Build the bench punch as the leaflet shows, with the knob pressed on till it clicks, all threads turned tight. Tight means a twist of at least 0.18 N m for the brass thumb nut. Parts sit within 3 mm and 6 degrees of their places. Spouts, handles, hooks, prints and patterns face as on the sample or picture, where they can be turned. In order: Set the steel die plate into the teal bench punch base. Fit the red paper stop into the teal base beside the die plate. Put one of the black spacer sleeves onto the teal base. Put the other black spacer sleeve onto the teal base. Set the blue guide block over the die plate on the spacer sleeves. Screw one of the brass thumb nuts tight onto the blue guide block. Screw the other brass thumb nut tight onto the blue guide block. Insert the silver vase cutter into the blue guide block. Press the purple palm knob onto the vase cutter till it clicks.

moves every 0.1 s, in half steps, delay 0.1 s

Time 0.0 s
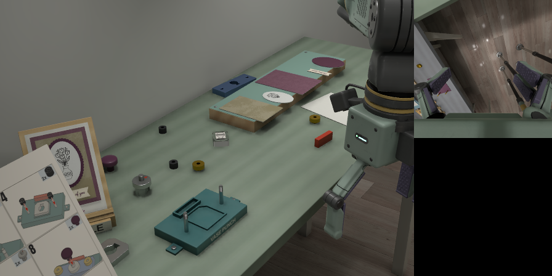C530 R546609391496600501585503553120e564570477

hold
B505499502
B518496506
B534493512
B546491516
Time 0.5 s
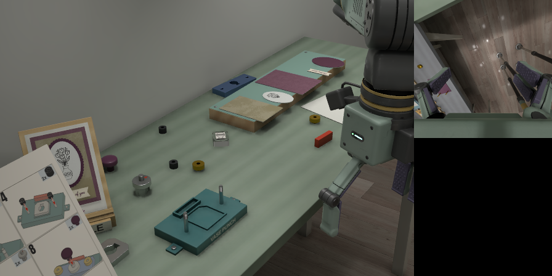C530 R542609394496600501584503554120e559570480

B548490516
B540492513
B525494509
hold
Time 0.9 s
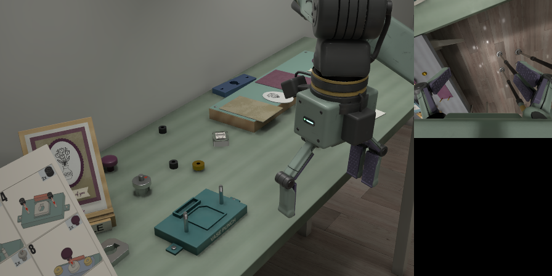C530 R532609404496600501582503557120e547570489

hold
hold
hold
hold
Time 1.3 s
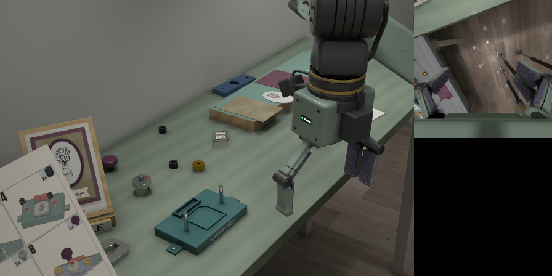C530 R532609403496600501582503557120e546570490

hold
R492502506500504500460
R482506512498508501460
R466514525498514501460
